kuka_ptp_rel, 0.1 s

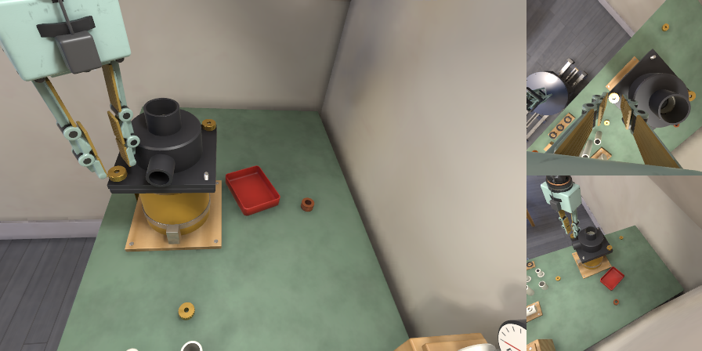R joints 34 33 109 0 35 -70, 631 -407 247, 2 -2 -100, 59 -81 3, 35. Torso joints 166. Camera 250 -584 581, 70 -14 -70, -10 -99 9

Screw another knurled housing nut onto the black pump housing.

PTP_REL {A1 -0.09, A2 0.07, A3 0.13, A4 -0.54, A5 -0.33, A6 -8.73}
